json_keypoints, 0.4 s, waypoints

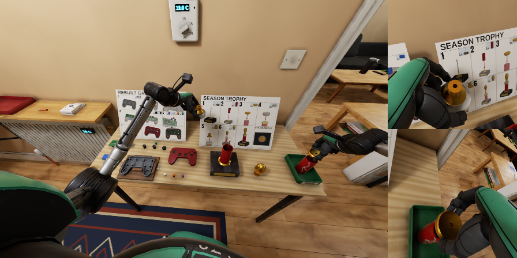R 542 -424 147, 0 2 -100, 93 -37 -1, 47, tips 15 15 124, 24 77 125, 6 77 125, -10 40 58, -21 40 53. L 548 105 281, 7 -58 -81, -99 -13 1, 34, tips 15 -13 124, 15 -79 125, 6 -45 63, -10 -43 56, -22 -42 51. Base. Camera 99 19 626, 70 17 -70, 23 -97 -1
{"right": {"points": [541.8, -426.1, 267.2, 510.9, -411.6, 147.4, 572.8, -436.5, 147.0], "thumb": [15.0, 15.1, 124.3], "index": [23.8, 76.7, 125.3], "middle": [6.5, 77.0, 125.1], "ring": [-9.7, 40.4, 58.1], "little": [-21.4, 40.2, 53.2]}, "left": {"points": [539.9, 175.2, 377.6, 521.8, 101.7, 280.7, 575.0, 108.5, 280.5], "thumb": [14.7, -13.1, 124.2], "index": [14.6, -78.8, 125.1], "middle": [6.1, -44.8, 62.9], "ring": [-10.3, -42.9, 56.0], "little": [-22.4, -42.2, 51.1]}, "base": [0.0, 0.0, 0.000]}

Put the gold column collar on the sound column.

{"right": {"points": [530.1, -359.3, 323.9, 504.3, -351.9, 204.1, 554.9, -363.2, 203.7], "thumb": [16.2, 30.5, 121.6], "index": [22.8, 67.8, 123.9], "middle": [6.4, 69.3, 123.2], "ring": [-9.8, 41.2, 56.5], "little": [-21.2, 40.7, 52.3]}, "left": {"points": [539.6, 175.5, 378.1, 529.0, 103.0, 281.1, 567.4, 107.9, 281.0], "thumb": [16.1, -28.2, 122.1], "index": [16.2, -63.5, 123.0], "middle": [6.1, -44.8, 62.8], "ring": [-10.6, -42.3, 55.8], "little": [-21.8, -41.7, 51.0]}, "base": [0.0, 0.1, 0.000]}
